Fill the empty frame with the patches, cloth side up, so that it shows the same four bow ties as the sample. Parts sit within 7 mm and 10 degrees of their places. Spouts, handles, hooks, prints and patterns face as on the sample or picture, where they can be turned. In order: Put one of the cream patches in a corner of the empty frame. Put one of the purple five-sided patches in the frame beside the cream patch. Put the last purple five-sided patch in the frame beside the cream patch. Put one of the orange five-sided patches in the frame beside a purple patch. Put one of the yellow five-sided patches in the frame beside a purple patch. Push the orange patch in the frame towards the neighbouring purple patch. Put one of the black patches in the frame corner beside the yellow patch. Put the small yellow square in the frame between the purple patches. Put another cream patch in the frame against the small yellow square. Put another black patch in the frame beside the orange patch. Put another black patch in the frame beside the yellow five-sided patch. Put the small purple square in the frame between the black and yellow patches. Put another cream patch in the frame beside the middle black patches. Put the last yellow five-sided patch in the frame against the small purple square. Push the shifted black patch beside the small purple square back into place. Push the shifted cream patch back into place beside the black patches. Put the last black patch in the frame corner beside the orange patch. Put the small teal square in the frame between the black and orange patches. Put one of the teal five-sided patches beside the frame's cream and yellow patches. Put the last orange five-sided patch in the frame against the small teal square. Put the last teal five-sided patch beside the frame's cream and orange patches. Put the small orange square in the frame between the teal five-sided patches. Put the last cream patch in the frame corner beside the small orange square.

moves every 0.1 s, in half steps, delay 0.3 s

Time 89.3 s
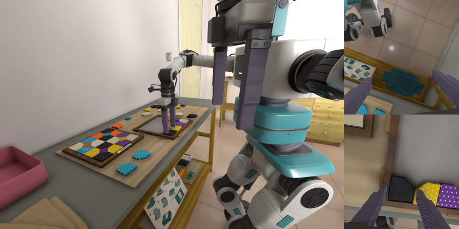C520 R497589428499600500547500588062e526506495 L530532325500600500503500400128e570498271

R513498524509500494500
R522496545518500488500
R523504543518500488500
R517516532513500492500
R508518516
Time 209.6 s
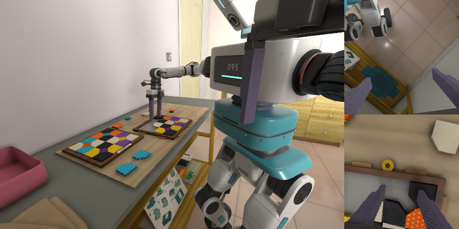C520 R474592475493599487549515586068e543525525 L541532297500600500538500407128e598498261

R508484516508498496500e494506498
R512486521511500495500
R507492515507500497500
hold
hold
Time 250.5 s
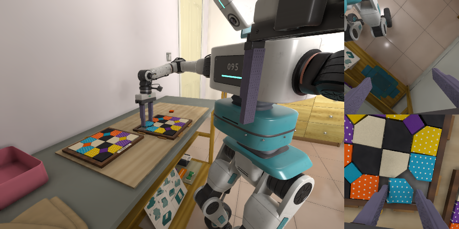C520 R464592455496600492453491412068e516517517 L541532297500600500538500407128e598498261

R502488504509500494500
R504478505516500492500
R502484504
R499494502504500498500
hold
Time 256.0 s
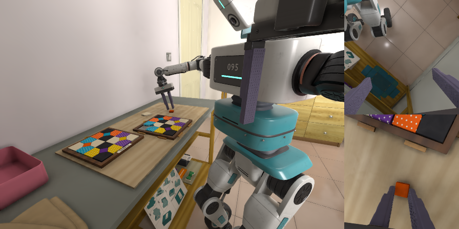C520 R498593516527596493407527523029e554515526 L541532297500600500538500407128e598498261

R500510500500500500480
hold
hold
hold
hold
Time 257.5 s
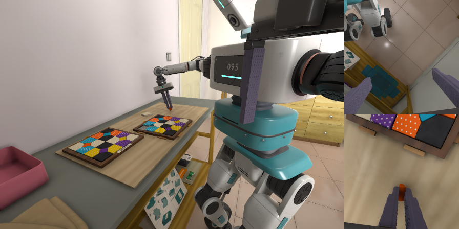C520 R496586512527596494406527520013e551516526 L541532297500600500538500407128e598498261

R450502401499478494500
R451502399499478494500
R451500399499478494500
R450500401499478494500
R452500402499478494500
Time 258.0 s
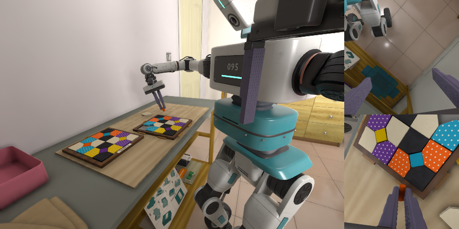C520 R484583487534594500406534501013e525517520 L541532297500600500538500407128e598498261

R453502403499478494500
R455506407500478497500e414502427
R460512418500480497500e431498431
R471520440501486498500
R482526463501492498500
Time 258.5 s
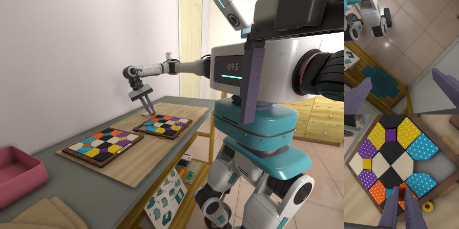C520 R469583457539592509411540479013e498519503 L541532297500600500538500407128e598498261

R490520483
R496508495
hold
hold
hold
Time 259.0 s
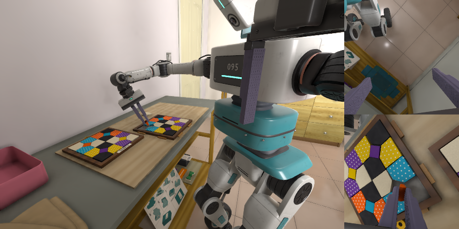C520 R465588448539591513413541473013e490520494 L541532297500600500538500407128e598498261

hold
R499512502
R496526502499500502500
R496526499
R494518498500502500514
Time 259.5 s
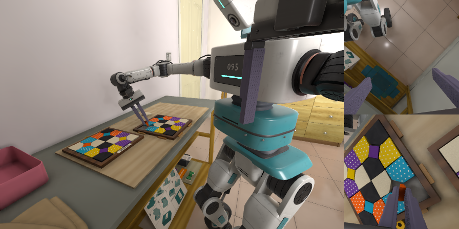C520 R465588448539591512413541473013e490520494 L541532297500600500538500407128e598498261

R496510499
hold
hold
hold
hold
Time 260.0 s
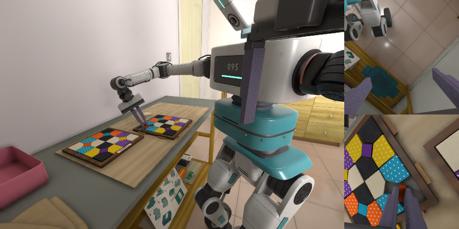C520 R463593448539591512413541473013e489522493 L541532297500600500538500407128e598498261

R500498500499500502512
R498494499497500508500
R495490497495500514500
R494488498491500526500
R491490499487500540500
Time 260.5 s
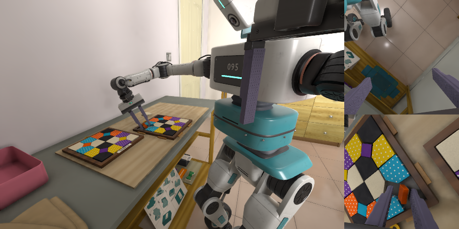C520 R463593448538592511412540473039e490521494 L541532297500600500538500407128e598498261

R493490500486500544500
R494492498487500542500
R497496498491500526500
hold
hold
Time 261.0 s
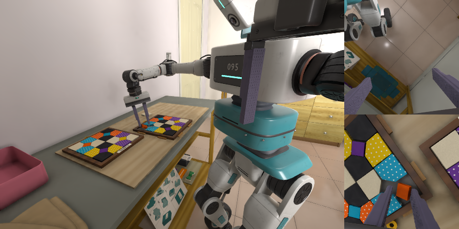C520 R462590448507600502405508470039e503519508 L541532297500600500538500407128e598498261

hold
hold
R515496506504500488500
R529494511508498479500
R527506510507498480500
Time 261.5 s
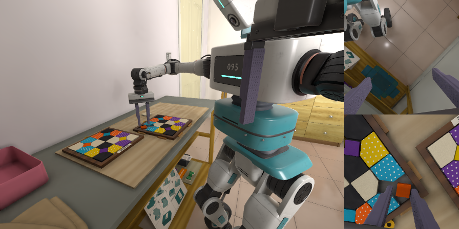C520 R461590447500600499404500470039e505519509 L541532297500600500538500407128e598498261

R521518508505500486500
R514518505503500492500
R503512502
R507508500
R514504500500502500500
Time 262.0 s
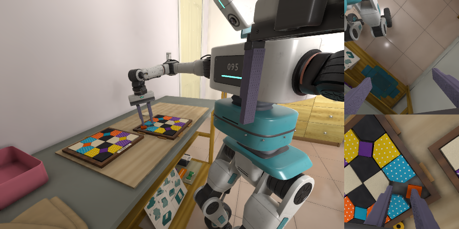C520 R467591449514599504406515470039e502520507 L541532297500600500538500407128e598498261

R518504503
R515504503
R512504504
R514504505
R515504506
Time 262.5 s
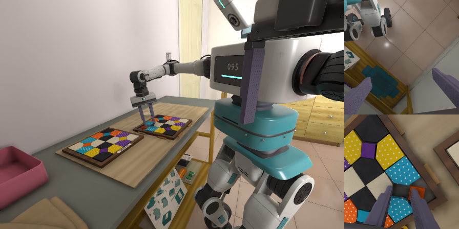C520 R470592450514599504405514471039e504520508 L541532297500600500538500407128e598498261

R520504507
R520504507
R520504507
R517504507
R515504506
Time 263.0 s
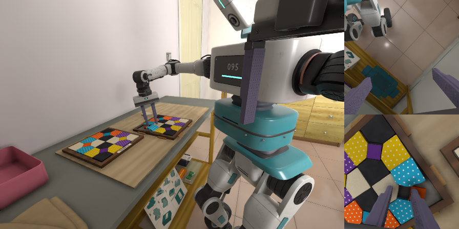C520 R474592451514599504405514471039e506519510 L541532297500600500538500407128e598498261

R511502505
R508502503
R503500502
R502496501
R496490499500500500500
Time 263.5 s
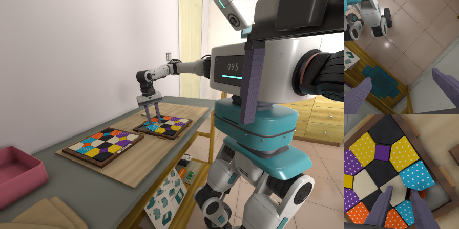C520 R477592452514599504405514471039e509519512 L541532297500600500538500407128e598498261

R489484495499500504500
R481482492496500509500
R476484493496500512500
R483492496
R494498498
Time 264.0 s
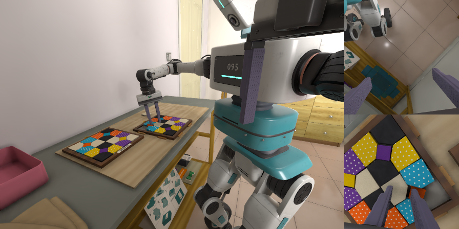C520 R475589451511599503405511471039e509519512 L541532297500600500538500407128e598498261

hold
hold
hold
R500492500
R500486500
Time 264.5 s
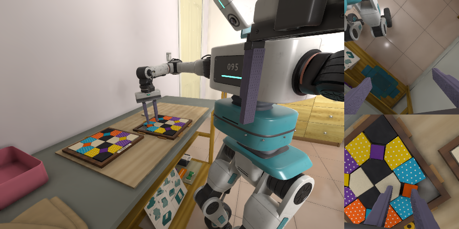C520 R473588451508600503405508471039e509519512 L541532297500600500538500407128e598498261

R506486502501504496500
R515494503501508491500
R515518503501508491500
R510542503502506494500
R506536502501504496500
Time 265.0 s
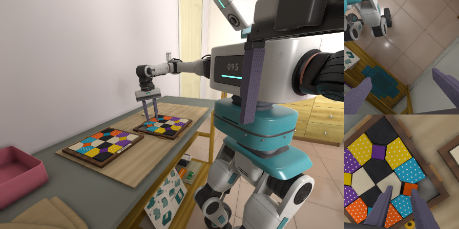C520 R474586451511599503404511474039e509518512 L541532297500600500538500407128e598498261

R502520501
R503508502500496500500
R505504503500492500500
R507502505500490500500
R508502503501492498500
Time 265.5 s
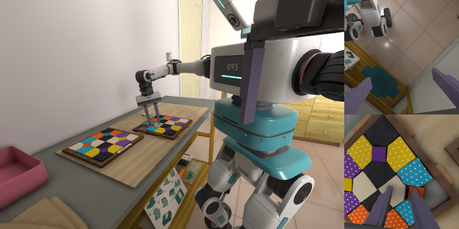C520 R476592452514599503404515476039e508519512 L541532297500600500538500407128e598498261

R506500502
R502496501
R497490500499500502500
R492484497498500506500
R483482493497500510500
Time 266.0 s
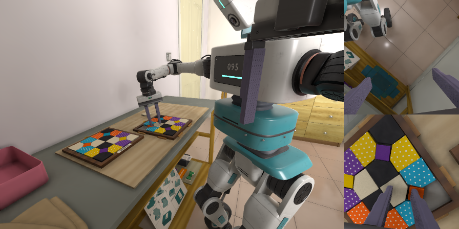C520 R477592452514599504406515471039e509519512 L541532297500600500538500407128e598498261

R476484493497500510500
R483490496498500506500
hold
hold
hold
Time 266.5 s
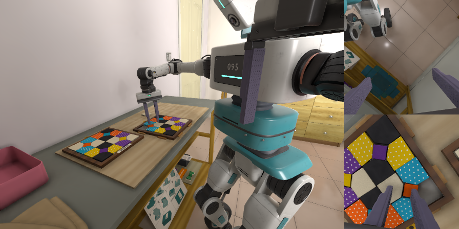C520 R473588451507600502405508471039e509519513 L541532297500600500538500407128e598498261

R497494508500510500507
R494488518500524500500
R490486532500542500500
R486486544500558497500
R483488554500568497500
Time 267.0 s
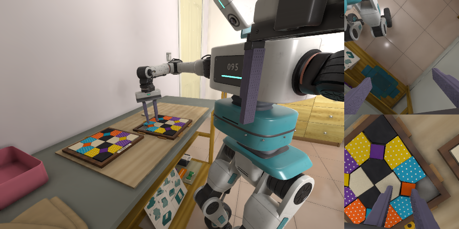C520 R473587452507600502403507476039e511518513 L541532297500600500538500407128e598498261

R482490561500576497500
R482492561500578497500
R482494561498578496500
R482496561498580496500
R482498563500580497500e533500516
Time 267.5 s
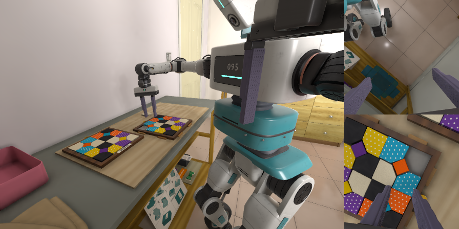C520 R468583467509600495410510542046e520517518 L541532297500600500538500407128e598498261

R482500561498578499500e532502513
R482502561498578499500e532500513
R482504561498578499500e529498511
R482508561497578500500e531500512
R482510561497578500500e529500508
